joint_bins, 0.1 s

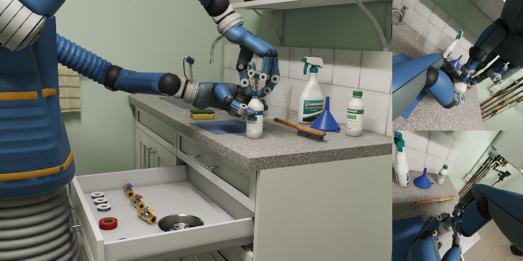R joints 140 -8 15 89 -56 -45 101, 779 -188 461, 0 0 -100, 70 -71 0, 20, tips 26 48 197, 42 94 199, 11 93 199, -18 65 102. L joints 61 16 99 98 -6 62 -29, 778 -184 389, 46 -80 -38, -87 -50 -1, 46, tips 26 -37 198, 41 -108 200, 11 -110 199, -19 -69 90. Torso joints 292. Camera 24 -1424 631, 39 90 -21, 92 -39 2

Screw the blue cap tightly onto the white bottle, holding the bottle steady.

123 125 128 118 137 113 135 7 128 128 128 128 127 128 128 127 128 128 128 127 128 128 128 128 128 128 128 52 128 128 128 128 128 128 128 128 128 128 128 128 128
